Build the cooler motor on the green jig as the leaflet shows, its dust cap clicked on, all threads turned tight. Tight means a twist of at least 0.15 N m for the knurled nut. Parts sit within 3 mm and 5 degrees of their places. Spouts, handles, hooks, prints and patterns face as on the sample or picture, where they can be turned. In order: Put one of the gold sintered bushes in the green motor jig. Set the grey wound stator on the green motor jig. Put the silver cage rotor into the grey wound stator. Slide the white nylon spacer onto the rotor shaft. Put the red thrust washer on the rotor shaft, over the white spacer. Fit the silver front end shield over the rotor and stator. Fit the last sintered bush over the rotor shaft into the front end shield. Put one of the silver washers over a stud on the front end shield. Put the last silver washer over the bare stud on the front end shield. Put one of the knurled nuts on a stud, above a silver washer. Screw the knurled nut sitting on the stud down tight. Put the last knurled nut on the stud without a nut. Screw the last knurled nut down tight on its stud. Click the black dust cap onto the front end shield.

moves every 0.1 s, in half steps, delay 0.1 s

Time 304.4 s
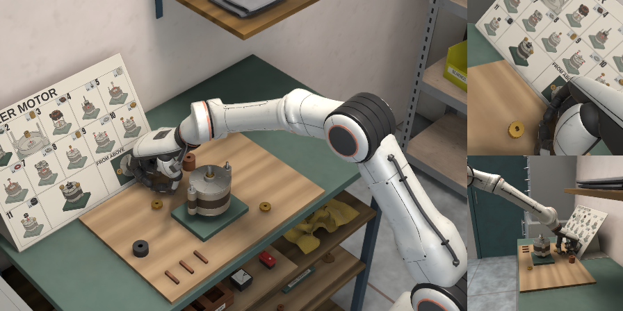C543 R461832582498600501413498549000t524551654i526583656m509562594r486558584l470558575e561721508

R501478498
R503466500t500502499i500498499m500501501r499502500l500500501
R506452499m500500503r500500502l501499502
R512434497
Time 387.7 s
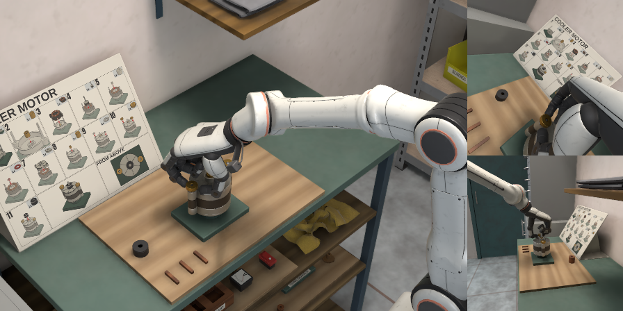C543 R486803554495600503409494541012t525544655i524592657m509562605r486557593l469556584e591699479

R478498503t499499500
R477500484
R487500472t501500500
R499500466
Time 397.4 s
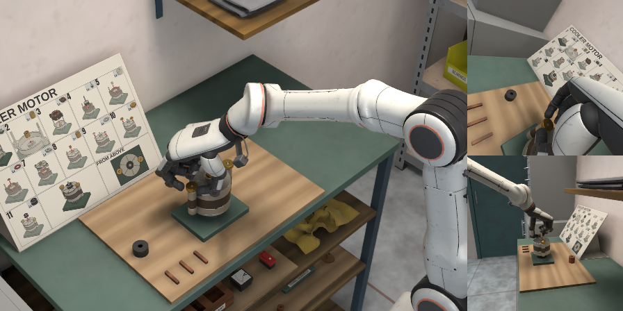C543 R483803552496600501402496520012t527543655i525591657m509562605r486557593l469556584e588700483

R502496507498468499500t493499500
R503496510498468499500t492499500
R503496510500466497500t491499500
R503496512501468498500t489499500
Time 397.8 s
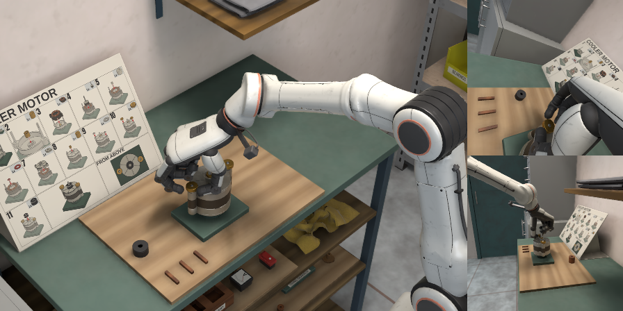C543 R483804551497600499400497497012t530543654i525591657m509562605r486557593l469556584e585702488

R502496514501480498500t487499500
R503496515500490500500t486498500
Rt485497500
Rt484497500
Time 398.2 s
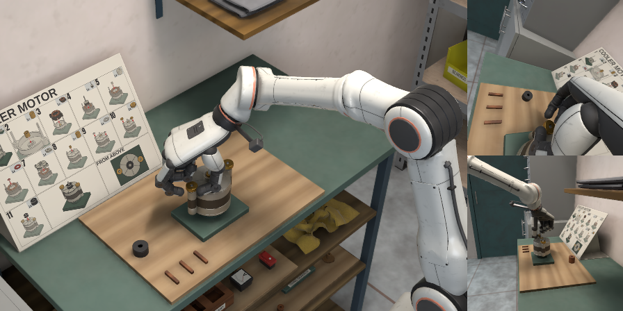C543 R483804550498600499401498483010t530545654i525591657m509562605r486557593l469556584e582703491

R503496515t483496500
R504494508t482496500
R504494501t482495500
R503492505t483495500
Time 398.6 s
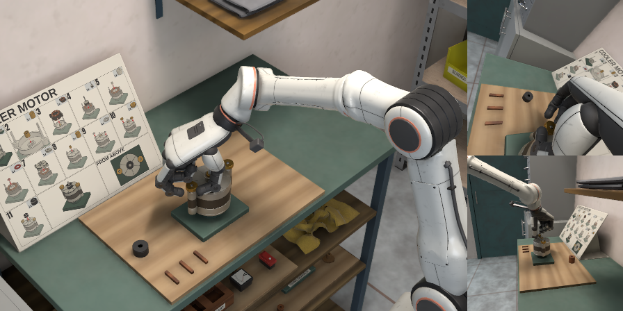C543 R483804549498600498401498483010t527545654i525591657m509562605r486557593l469556584e583703491

R503488515t485494500
R503490522
R504500518t506500501
R503502512t506502500
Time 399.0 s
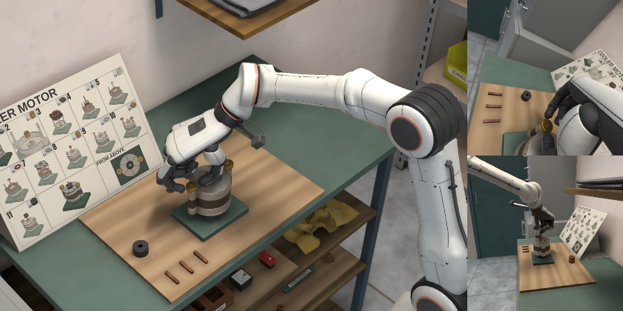C543 R484802552498600499402497482015t512540654i525591657m509562605r486557593l469556584e583703491

R502504507t507502501
Rt507502501
R503502500500500500500t507501501
R503500500t505501500
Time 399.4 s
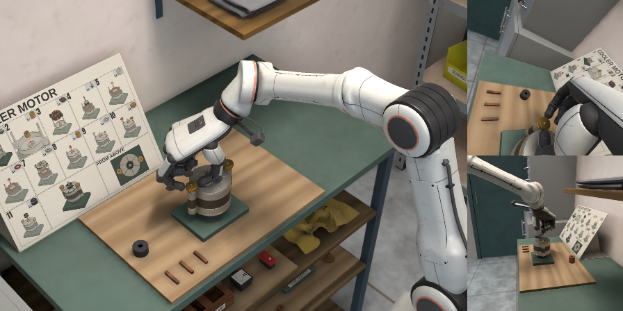C543 R484802553498600499402498482013t521543655i525591657m509562605r486557593l469556584e582704492

Rt501500500
Rt499502500i500498500
R501500498t499504500i501495500
R501500496t499504500
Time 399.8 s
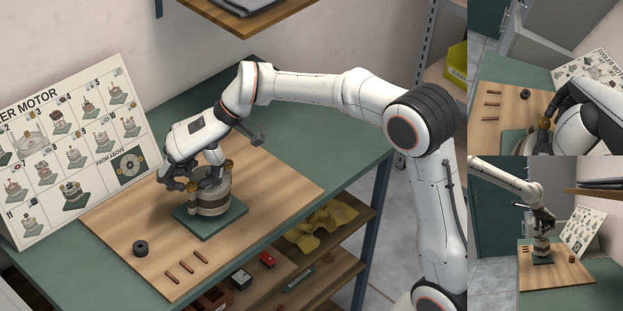C543 R484803553498600499402498482011t525544655i525590657m509562605r486557593l469556584e582704492

Rt500499500i500499500
R501498496500502500500t501505497i501495497m500500498r500500499l501500499
R501500498500512500500t502512494i502488494m500499495r500500496l501500496
R501498498500526500500t502518491i503483491
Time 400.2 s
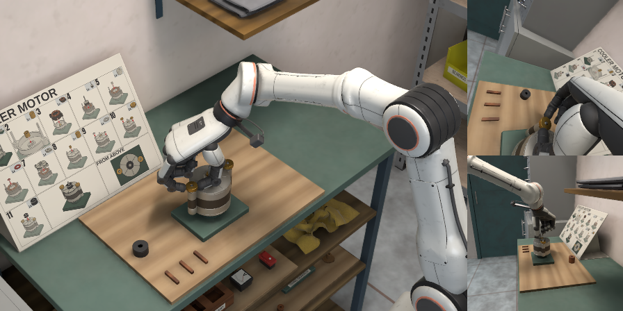C543 R483803553498600499401498483008t524545654i525587656m509562604r486557593l470556583e582704492

R502496497502534501500t502517492m500500495r500500496l501501496
R502496497502534501500t503518493i503484493m500500495r500500496l501501497
R501496498502534501500r500500496l501501497
R501496498502534501500m500500496r500501496l500501497
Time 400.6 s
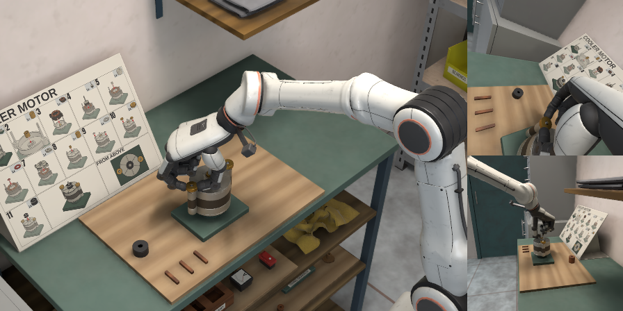C543 R484803553498600499400498507006t523546654i526586655m509562597r486557587l470557578e585702487

R502496497503536500500t504518492m500500496r500501496l500501497
R502498497501536498500
R501498498501534498500m500501496r499501496l500501497
R501498498503534500500
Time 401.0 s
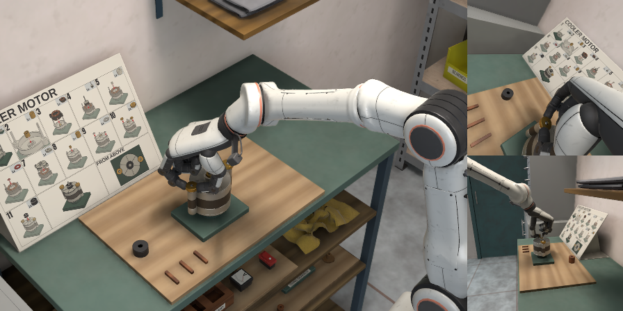C543 R484803553498600500406498533006t523547654i526586656m509562593r486558583l470558575e588700482

R501496496503534500500
R500496497503532500500t505518492m500501498r500502498l500501499
R501496498502522501500
R500496497
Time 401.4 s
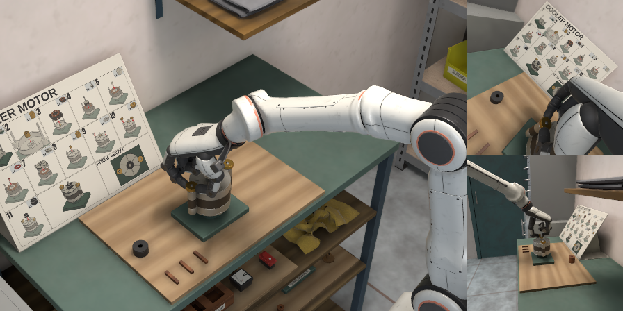C543 R484803553498600501416498554007t523546654i526586656m509563589r486560580l469560573e590699479

R498498499501502498500
hold
hold
R500496497500514500500
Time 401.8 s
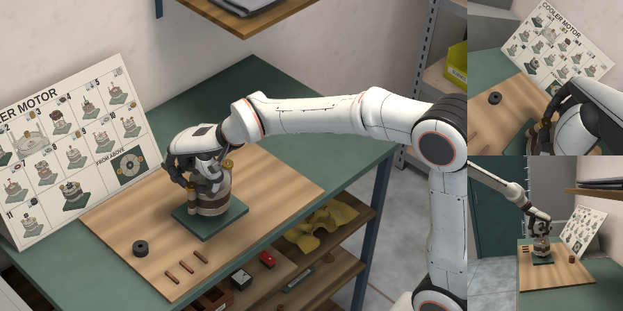C543 R484803553498600501417498556007t523546654i526586656m509564589r486560579l469560572e590699479

R500496497500528500500
R500496497500524500500
hold
R498496499503504500500
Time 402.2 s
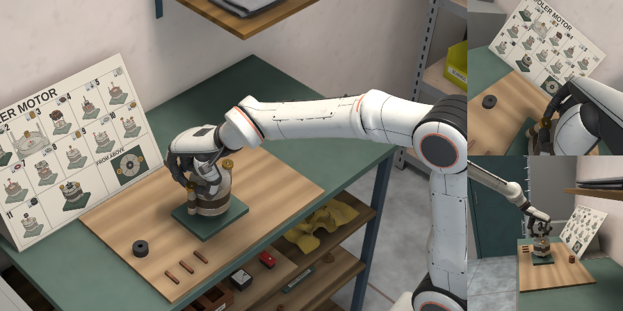C543 R484803552498600500425498566007t523546654i526586656m509564589r486560579l469560572e591699477

hold
hold
Rt506516493i502486493r499501500
Rt503508497i501493497
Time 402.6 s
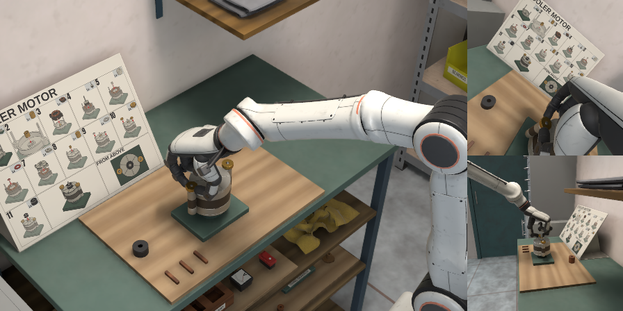C543 R484803553498600501426498568007t523546654i526586656m509564589r486560579l469560572e591698477

Rt500499500i500500501r500499500
Ri500501500r501500500
Rt500499500i500502500
Rt501499499i500502499
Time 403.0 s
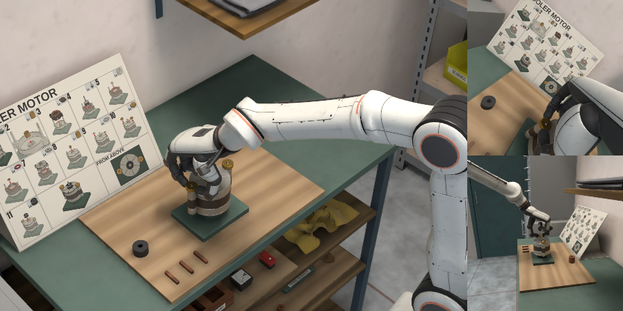C543 R484803552498600502426498568010t522544655i526587657m509564589r486560580l469560572e591698477

Rt501498499i500502499
hold
Ri500501500
R503500500498490499500
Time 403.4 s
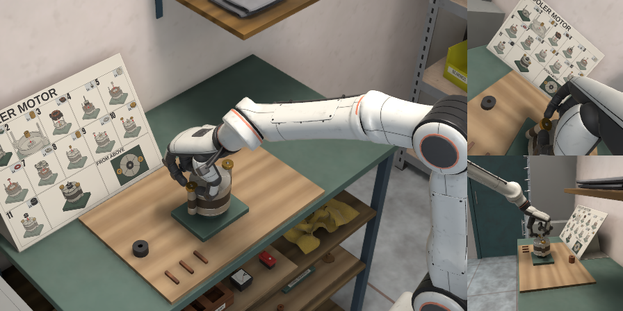C543 R484803552498600502426498568013t523542654i526589656m509564589r487560580l469560572e590699477

R503500500498474499500
R502498501500466500500t500501501i499501501m500499505r500498503l500499502
R502498501499466502500t501501501m500498510r499499505l501497507
R502498501499466502500i499501500m500499512r499499505l500498505
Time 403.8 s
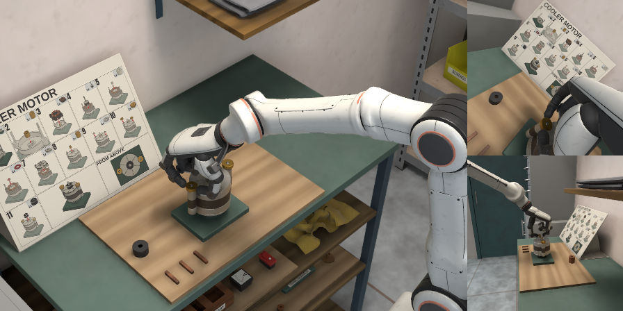C543 R484803552499600501415499552013t523542654i525590656m509563592r487559581l469559574e590699478

R502498501499466502500t501500500m500500509r499498509l501498507
R502498501499466502500m500500506l500500504
R502498501499466502500m500500503r500499507
R502498501499464502500m500500502r500500503l500500502
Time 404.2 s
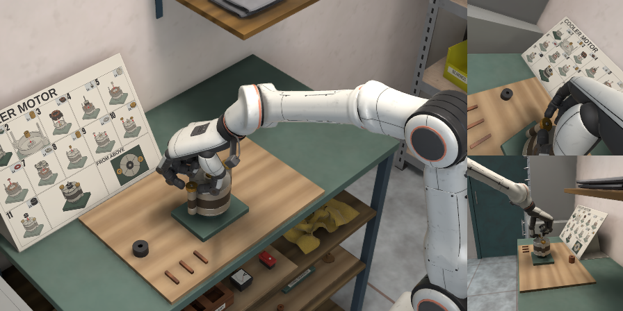C543 R484803552499600501405498532013t524542654i525591656m509562603r486557590l469557581e589700482

R500498500499466502500r500500502
R502498501499466502500
R503498500498466499500l501499501
R502498501498466499500
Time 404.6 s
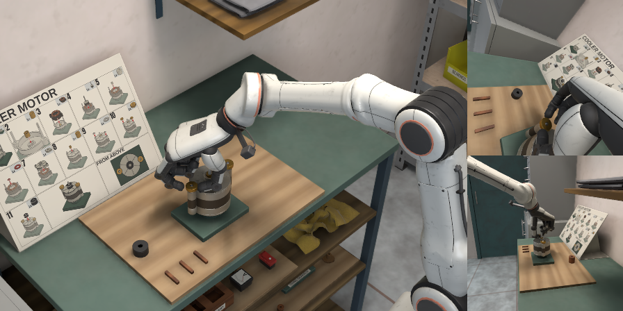C543 R483803552498600501400498502013t525542655i525591656m509562605r486557594l469557583e586701487

R502500501498466499500l501499501
R502500501497476500500
hold
hold
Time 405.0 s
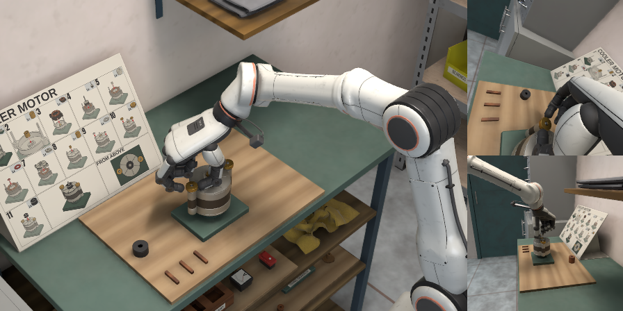C543 R483803553498600500402498482013t525542654i525591656m509562605r486557594l470555584e582704492

R504498498500500500500m500500501
hold
Rt500501500i500499500l500500501
Rt500505500i500495500
R501498498
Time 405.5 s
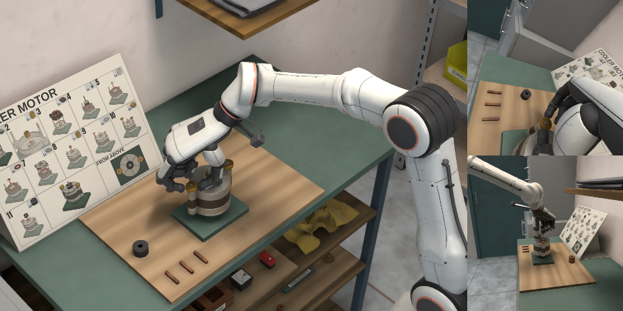C543 R484803553498600499402498481013t525542654i525591656m509562605r486557594l470555584e582704492

Ri501495500
Rt500500499i500499499
Rt501507496i502493496m500500497r500501497l501500498
Rt501514494i502487493m500499495r500500496l501501496
Rt502517493i503484492r500500496
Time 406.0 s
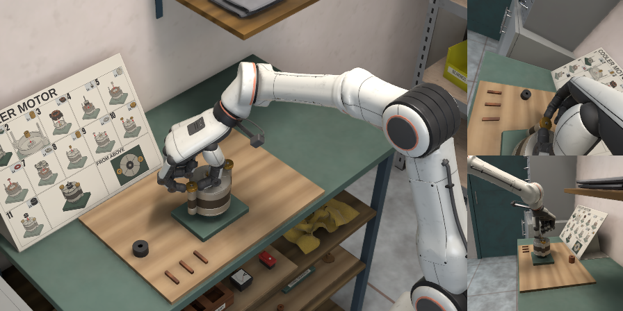C543 R483803553498600499402498481007t525545654i526586656m509562604r486557592l470556584e582704492

Rm500500495r500500496l501501496
Rt503518493i503484493m500500495r500500496l501501497
Rr500501496l501501497
R501496498500510500500m500500496r500501496l500501497
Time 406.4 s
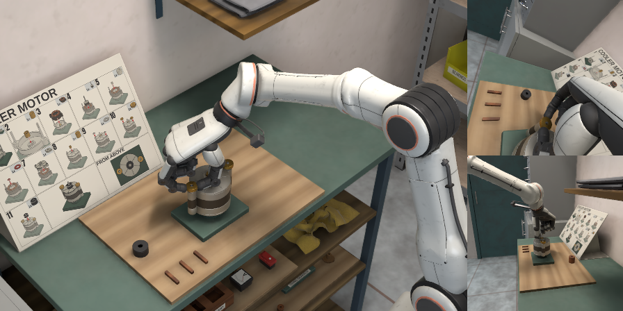C543 R483803552498600499402498481006t524546654i526585656m509561597r486557587l470557579e582704492

R501496498500526500500i503484492m500500496r500501496l500501497
R503498500502532501500
R503496500502534501500m500501496r500501496l500501497
R501496498503536500500
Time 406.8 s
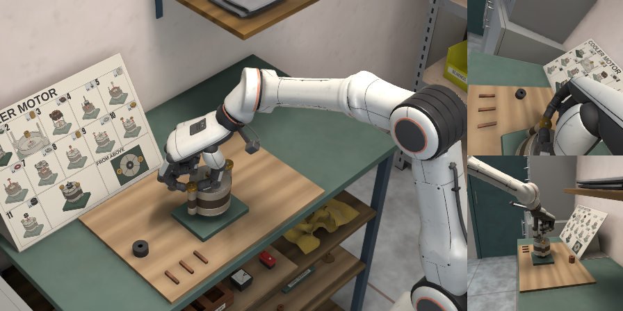C543 R484803552498600499400498496005t523546654i526585656m509561593r486558583l470558575e584702489

R501498498503536500500
R503498500501534498500m500502498r499502498l500500499
R503498500501534498500
R501498498503534500500
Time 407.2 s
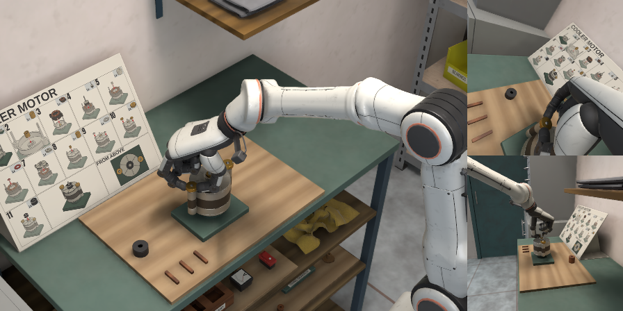C543 R484803552498600500403499526007t523546654i526585656m509563589r486560580l469559573e588700484

R501498498502534501500
R503496500500534500500
R503498500501534498500
R500496500503526500500
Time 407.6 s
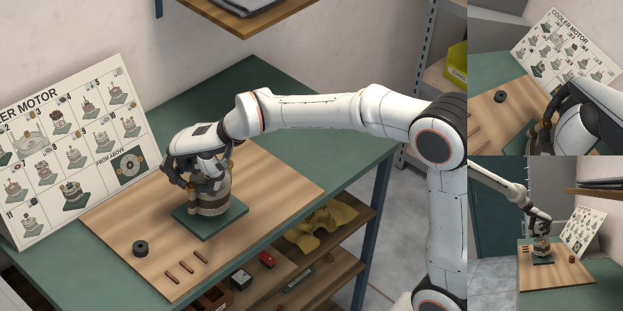C543 R484803552498600500413499549007t522546654i526585656m509564589r486560579l469559573e590699480

Rt507518492r500501500
hold
hold
R503498500500516500500
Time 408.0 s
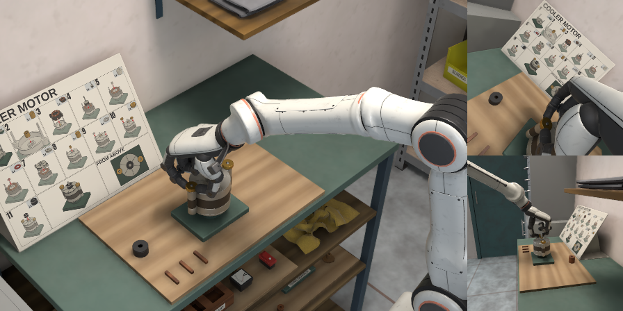C543 R484803552498600501417498555007t520546654i526585656m509564589r486561580l469559573e590699478

R503498500500530500500
R502496501500526500500t510518491
hold
hold
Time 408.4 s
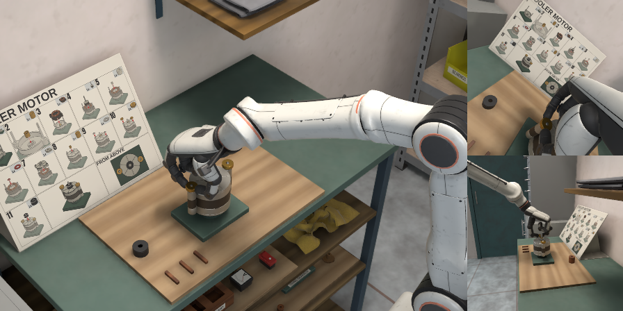C543 R484803552498600501426498567008t520545654i526585656m509564589r486561580l469559573e590699477

hold
Rt506512496i501490496
Rt501502499i500498499
Rt500499500i500501500
Rt501499500i500501500
Rt501499500i500502500
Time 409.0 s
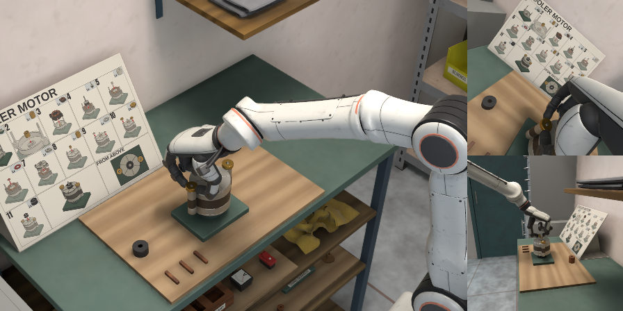C543 R484803552498600501426498567010t519543655i526586656m509564589r486561580l469559573e590699477

Rt502498500i500502500
Ri500503499
Rt501498499
Rm500500501r500500501l500500501
Rt502501500i499501501m500499507r500498506l500500504
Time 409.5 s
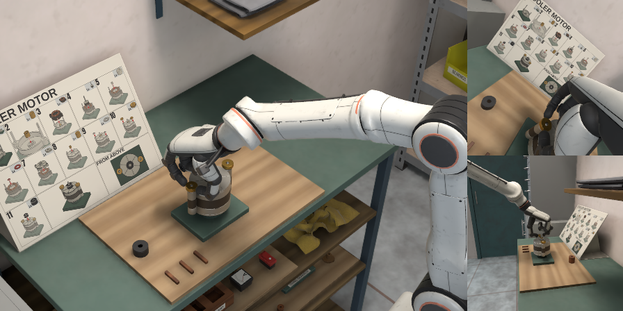C543 R484803552498600501426498567014t521541655i526589656m509564589r486561580l469559573e590699477

Rm500499508r500498505l500499505
Rt503501501i499501501m500500508r500498509l501497507
Rm499500508l501499504
Rm499499507r500499506
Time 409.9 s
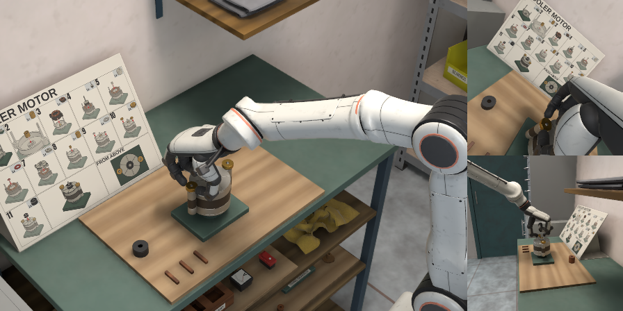C543 R484803552499600501426498567014t523542654i525591657m509563597r486559586l468558578e590699477

Rm500499505l501500502
R503496500t500496500i499504500r500500503
R503486500t500495500i499505500m500500502r500500502l500500502
R501474498l500499502
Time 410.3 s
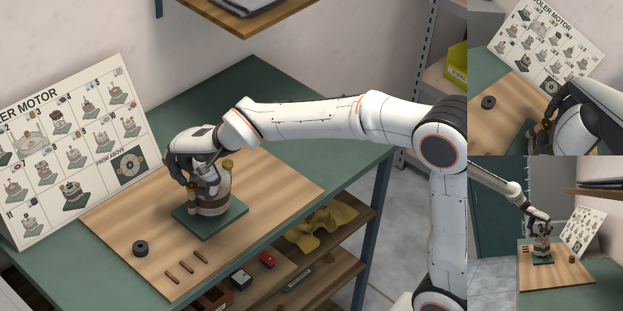C543 R484803552499600501426498567015t524541655i525592657m509562604r486558592l469557582e590699477

R498462499
R487466490l501499501
R461490472500502500500l501499501
R438520456
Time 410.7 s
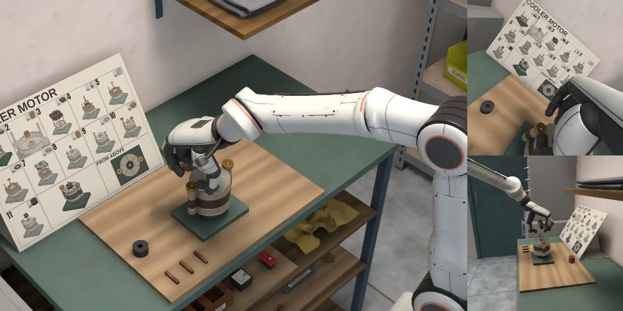C543 R483796552498600501426498567021t524537655i524596657m509562605r486558594l469556584e592698476

R432546451500502500500
R433562452
R438572456
R444572461500502503500
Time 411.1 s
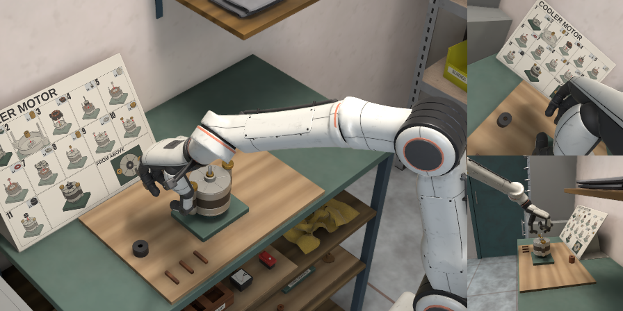C543 R468805542499600501427499569021t524536655i524596657m509562605r486557594l470555584e582701478

R455566467
R469556475
R481540485
R492524494
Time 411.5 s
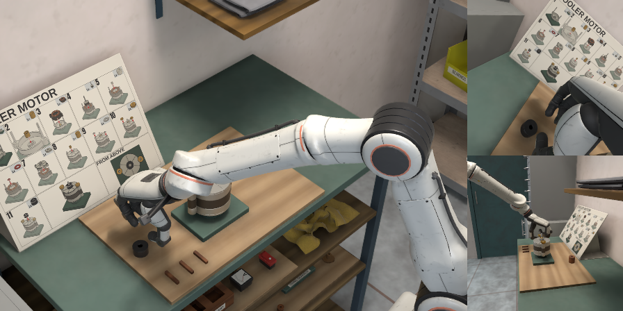C543 R458820534499600502428498569021t524536655i524596657m509562605r486557594l470555584e570705480

R500512497
hold
R503500500
hold
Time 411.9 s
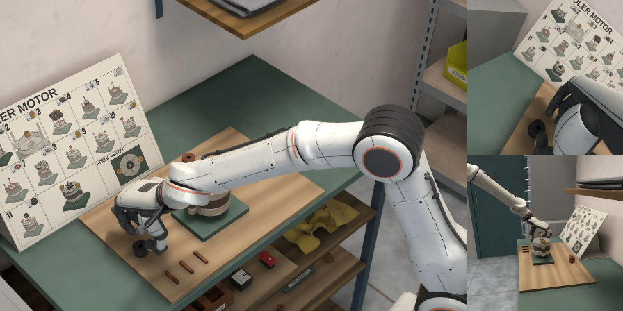C543 R456824533498600502428498569021t524536655i524596657m509562605r486557594l470555584e568707481

hold
hold
R502504497
R502512494
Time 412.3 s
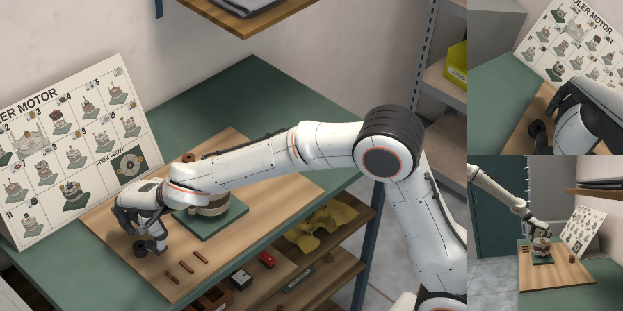C543 R456824533498600502428498569021t524536655i524596657m509562605r486557594l470555584e568707481

R502516497
R502516497
R503512500
R503508500
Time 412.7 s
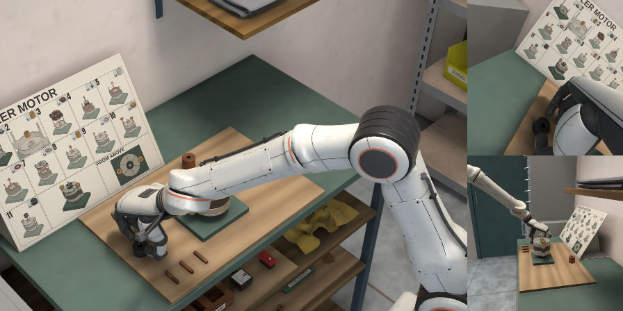C543 R456828532498600502428498569021t524536655i524596657m509562605r486557594l470555584e566707481

hold
R503500500
hold
hold
hold
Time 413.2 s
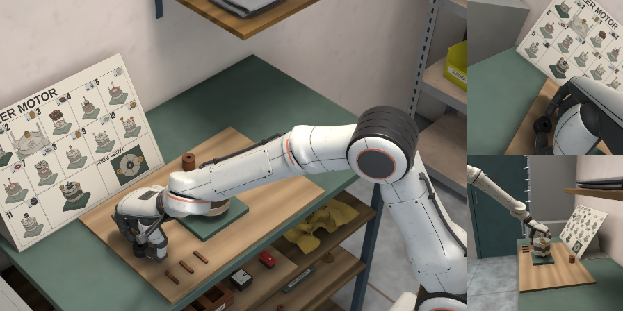C543 R456829533498600502428498570021t524536655i524596657m509562605r486557594l470555584e566708481

Rt500506500i500494500
hold
Ri501494500
Rt500499499i500498498
Rt501504498i501494497m500500497r500500497l500501498
